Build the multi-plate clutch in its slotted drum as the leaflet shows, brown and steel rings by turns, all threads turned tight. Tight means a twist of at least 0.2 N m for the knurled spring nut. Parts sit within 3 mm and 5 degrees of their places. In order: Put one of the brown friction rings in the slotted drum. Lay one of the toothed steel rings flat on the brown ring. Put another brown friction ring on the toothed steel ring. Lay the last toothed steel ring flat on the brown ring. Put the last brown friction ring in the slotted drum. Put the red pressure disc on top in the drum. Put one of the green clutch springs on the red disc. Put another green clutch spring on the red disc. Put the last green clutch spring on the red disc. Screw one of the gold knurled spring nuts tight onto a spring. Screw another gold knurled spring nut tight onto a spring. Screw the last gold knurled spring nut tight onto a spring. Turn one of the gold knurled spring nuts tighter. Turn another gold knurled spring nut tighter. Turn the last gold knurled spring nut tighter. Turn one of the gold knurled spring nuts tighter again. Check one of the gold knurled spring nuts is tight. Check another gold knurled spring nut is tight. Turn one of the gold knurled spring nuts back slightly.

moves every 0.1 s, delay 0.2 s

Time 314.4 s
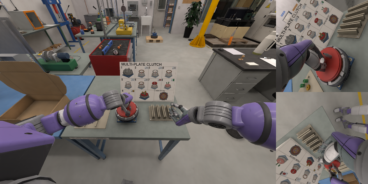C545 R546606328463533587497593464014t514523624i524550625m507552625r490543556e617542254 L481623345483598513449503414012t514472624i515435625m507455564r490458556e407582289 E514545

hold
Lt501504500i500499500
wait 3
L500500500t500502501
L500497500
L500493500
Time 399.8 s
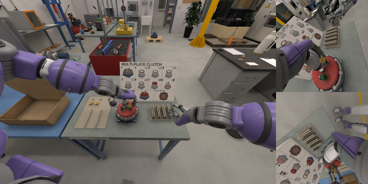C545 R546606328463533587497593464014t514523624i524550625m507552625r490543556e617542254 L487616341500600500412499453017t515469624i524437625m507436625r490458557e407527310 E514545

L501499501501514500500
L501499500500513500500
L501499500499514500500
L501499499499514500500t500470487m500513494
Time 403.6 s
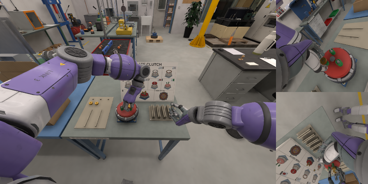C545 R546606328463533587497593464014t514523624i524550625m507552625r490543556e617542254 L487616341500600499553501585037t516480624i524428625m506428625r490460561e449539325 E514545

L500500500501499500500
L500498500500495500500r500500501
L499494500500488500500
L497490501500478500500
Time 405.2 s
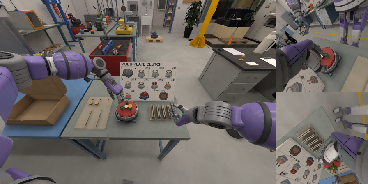C545 R546606328463532587497593464014t514523624i524550625m507552625r490543556e617543254 L465611350500600500410500543037t515479624i524427625m506428625r490460566e407537311 E514545

L472501511501455500500e471495468
L469506511500454500500e476496471
L467511512500455500500
L465514513501456500500
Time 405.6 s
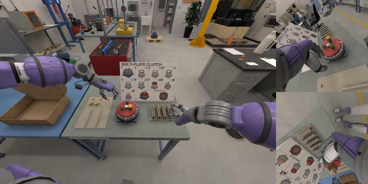C545 R546606328463532587497593464014t514523624i524550625m507552625r490543556e617542254 L453612354499600500402499478037t515479624i524427625m506428625r490460566e393534298 E514545

L463517514501457500500
L462520514500458500500e492509487
L462521514500460500500e495514491
L462524514500462501500e498516495
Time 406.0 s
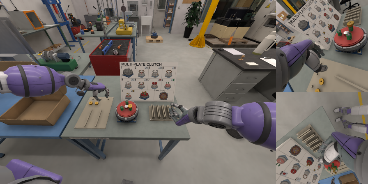C545 R546606328463533587497593464014t514523624i524550625m507552625r490543556e617542254 L439618360500600499434500425037t515479624i524427625m506428625r490460566e386534289 E514545

L462525515501462501500
L468527512501468501500
L477525510501476501500
L488520506500487501500
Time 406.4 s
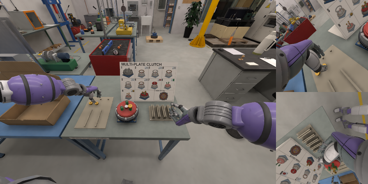C545 R546606328463533587497593464014t514523624i524550625m507552625r490543556e617542254 L424627365501600499482499402037t515479624i524427625m506428625r490460566e385540287 E514545

L495515502500494501500
L499508500
L499504500
hold
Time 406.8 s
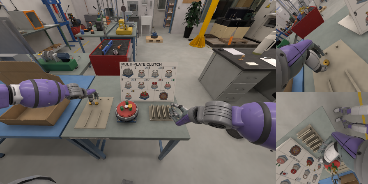C545 R546606328463533587497593464014t514523624i524550625m507552625r490543556e617542254 L419635367501600499498499400037t515479624i524427625m506428625r490460566e387543289 E514545

hold
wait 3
L500502500
L501504500
L501507500
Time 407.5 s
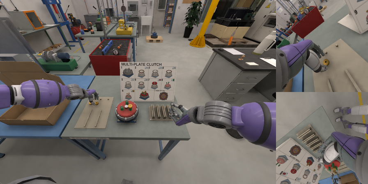C545 R546606328463533587497593464014t514523624i524550625m507552625r490543556e617542254 L419635367500600500498500400037t515479624i524427625m506428625r490460566e387544290 E514545

L501509500
L501510500
L500510500
L500508500
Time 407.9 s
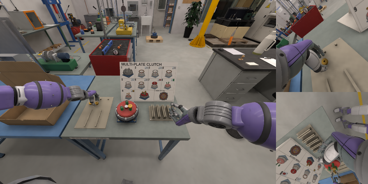C545 R546606328463533587497593464014t514523624i524550625m507552625r490543556e617542254 L419638367500600500498500400037t515479624i524427625m506428625r490460566e388545291 E514545

L500505501
hold
hold
hold
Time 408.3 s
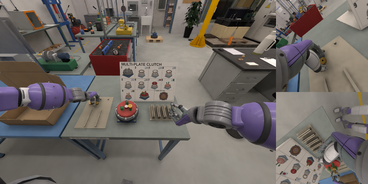C545 R546606328463533587497593464014t514523624i524550625m507552625r490543556e617542254 L419641367500600500498500400037t515479624i524427625m506428625r490460566e389547292 E514545

Lt500495500i500504500m500504500
hold
Li500504500
Lt500496500i500504500m500504500
Li500504500
Lt500496500i500504500m500504500
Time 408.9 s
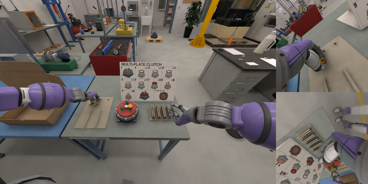C545 R546606328463533587497593464014t514523624i524550625m507552625r490543556e617542254 L420641367500600500498500400028t515475624i524431625m506431625r490460566e389547292 E514545

Lt500496500i500504500m500504500
Lt500501500i499504500
Lt500497499i499501500m500501500
Lt500490498i499502499m500502499r500499498
